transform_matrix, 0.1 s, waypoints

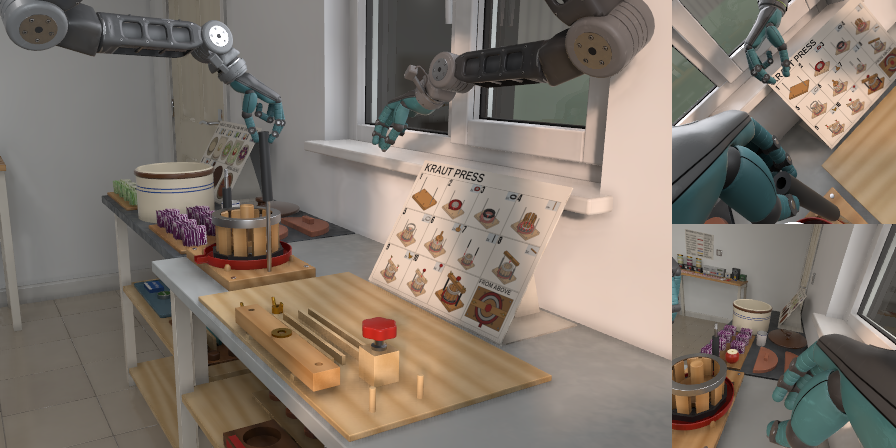R 399 -67 312, -3 45 -89, 87 45 20, 20, tips 15 29 124, 23 64 125, 6 64 126, -10 40 66. L 348 182 326, 1 1 -100, -42 91 0, 13, tips 14 -31 124, 24 -61 125, 6 -59 125, -10 -43 56. Base. Camera -1045 -234 466, 96 18 -22, 18 -98 0
right matrix: -0.489 0.872 -0.027 0.399 0.773 0.447 0.450 -0.067 0.404 0.199 -0.893 0.312; gripper: 0.020; thumb: 0.015 0.029 0.124; index: 0.023 0.064 0.125; middle: 0.006 0.064 0.126; ring: -0.010 0.040 0.066
left matrix: -0.909 -0.417 0.010 0.348 -0.417 0.909 0.007 0.182 -0.012 0.002 -1.000 0.326; gripper: 0.013; thumb: 0.014 -0.031 0.124; index: 0.024 -0.061 0.125; middle: 0.006 -0.059 0.125; ring: -0.010 -0.043 0.056
base: 0.000 0.000 0.000

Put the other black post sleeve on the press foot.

right matrix: -0.489 0.872 -0.027 0.399 0.774 0.447 0.448 -0.067 0.402 0.198 -0.894 0.312; gripper: 0.021; index: 0.024 0.063 0.125; middle: 0.006 0.065 0.126
left matrix: -0.909 -0.417 0.009 0.350 -0.417 0.909 0.009 0.180 -0.012 0.005 -1.000 0.268; gripper: 0.000; thumb: 0.016 -0.051 0.117; index: 0.021 -0.047 0.121; middle: 0.006 -0.052 0.122; ring: -0.010 -0.042 0.056
